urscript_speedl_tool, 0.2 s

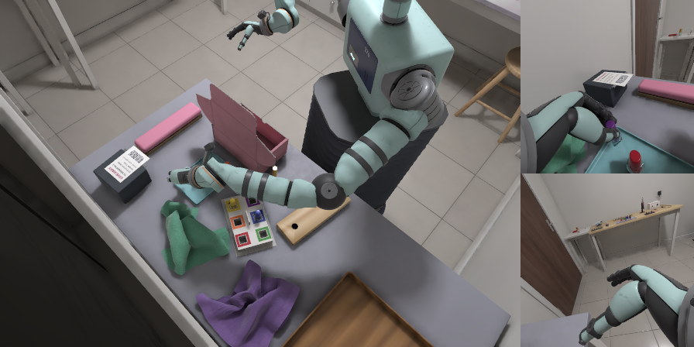R -70 833 1051, -72 54 -44, -41 18 89, 81, tips 13 -10 103, 18 89 104, 3 90 105. L -214 913 542, -13 83 55, 97 0 23, 8, tips 12 -28 105, 18 -47 106, 4 -51 105. Base. Camera 988, 2 86 51, 100 -3 0

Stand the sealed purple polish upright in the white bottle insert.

speedl(in_tool([0.000, 0.000, 0.000, 0.00, 0.00, 0.00]), a=5) # right
rq_move(0) # right
set_thumb([0.000, 0.000, 0.000]) # right
set_index([0.000, 0.000, 0.000]) # right
set_middle([0.000, 0.000, 0.000]) # right
speedl(in_tool([0.017, 0.002, -0.024, 0.00, 0.00, 0.00]), a=5) # left
rq_move(255) # left
set_thumb([0.000, 0.000, 0.000]) # left
set_index([0.000, 0.000, 0.000]) # left
set_middle([0.000, 0.000, 0.000]) # left
set_base([0.000, 0.000, 0.00])
